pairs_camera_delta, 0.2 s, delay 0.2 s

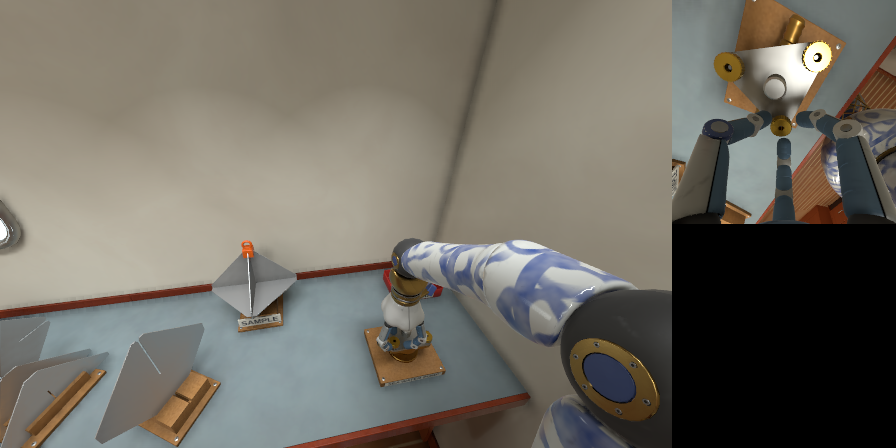R 145 275 608, 1 84 54, 8 53 -84, 33, tips 0 -25 147, 21 12 146, -22 12 147. Base. Camera 668, 0 -84 -54

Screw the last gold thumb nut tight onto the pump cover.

position x=-1 y=+0 z=+0 rotation rx=+0.0 ry=-5.7 rz=-3.4 grip=+1 index index_x=+0 index_y=+0 index_z=+0 middle middle_x=+0 middle_y=+0 middle_z=+0
